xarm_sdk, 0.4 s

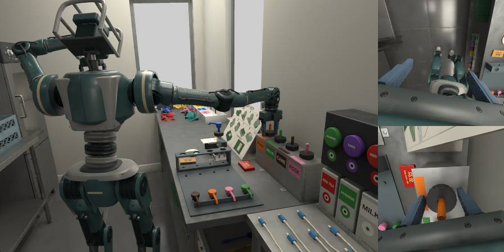R 278 -776 181, 0 1 -100, 43 -90 -1, 64. L 322 144 487, 0 0 -100, 0 -100 0, 110. Base. Camera -968 -472 595, 96 9 -28, 8 -100 -5
right.set_servo_cartesian([277.7, -776.4, 180.9, -179.4, -0.1, 25.5])
right.set_gripper_position(495)
left.set_servo_cartesian([321.8, 144.1, 487.4, 180.0, 0.0, 0.0])
left.set_gripper_position(850)
base.move(0.0, 0.0, 0.0)

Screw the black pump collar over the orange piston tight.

right.set_servo_cartesian([277.7, -776.3, 180.8, -179.4, -0.1, 25.5])
right.set_gripper_position(371)
